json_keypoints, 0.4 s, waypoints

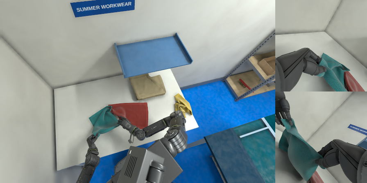R 411 -63 115, 69 22 -70, 66 21 72, 0, tips 14 31 105, 23 41 105, 4 41 106, -10 38 102, -23 75 92. L 429 118 133, 40 -80 -44, -78 -55 29, 0, tips 13 -34 105, 19 -45 107, 4 -43 108, -10 -38 102, -23 -40 92. Base. Camera 119 49 1214, 35 -32 -88, -59 -80 6
{"right": {"points": [329.0, -88.8, 198.4, 404.6, -65.1, 107.7, 417.9, -60.9, 122.1], "thumb": [14.4, 31.4, 105.1], "index": [22.8, 41.1, 105.2], "middle": [4.4, 41.5, 105.7], "ring": [-10.2, 38.3, 102.4], "little": [-23.3, 74.6, 91.9]}, "left": {"points": [380.6, 214.7, 186.0, 421.3, 112.9, 136.1, 436.9, 124.0, 130.3], "thumb": [13.2, -33.8, 104.9], "index": [19.2, -45.5, 106.5], "middle": [4.3, -42.6, 107.5], "ring": [-10.4, -38.3, 102.1], "little": [-22.8, -39.8, 91.9]}, "base": [0.0, 0.0, 0.000]}

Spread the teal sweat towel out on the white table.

{"right": {"points": [281.9, -81.7, 152.8, 352.8, -58.5, 58.3, 366.7, -53.9, 71.9], "thumb": [15.1, 52.4, 95.9], "index": [15.9, 29.9, 99.7], "middle": [4.3, 35.5, 102.5], "little": [-23.3, 74.9, 92.1]}, "left": {"points": [329.1, 224.0, 137.9, 367.9, 120.6, 90.1, 383.2, 131.4, 83.3], "thumb": [14.6, -51.6, 97.6], "index": [16.7, -31.6, 100.7], "middle": [4.0, -34.3, 103.3], "ring": [-10.4, -39.0, 102.1], "little": [-22.6, -40.5, 91.9]}, "base": [0.0, -0.2, 0.000]}
